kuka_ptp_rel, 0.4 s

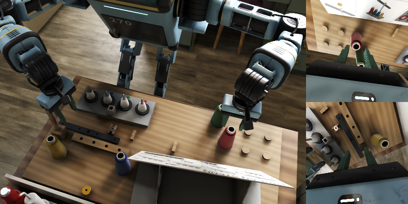R joints 125 23 -90 83 99 -85 -12, 566 -69 166, 2 15 -99, 95 -30 -2, 42. L joints 135 81 -101 107 95 -94 27, 438 467 153, 1 -1 -100, 2 -100 1, 45. Torso joints 384. Base. Camera 985 360 966, -56 -17 -81, -30 95 0

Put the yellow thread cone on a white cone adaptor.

R: PTP_REL {A1 -0.20, A2 -8.92, A3 -2.76, A4 -24.28, A5 -0.70, A6 -5.86, A7 -13.15}
L: PTP_REL {A1 -0.20, A2 0.01, A3 -0.14, A4 0.04, A5 -0.09, A6 0.22, A7 0.01}
SET_torso({t1 1.5})
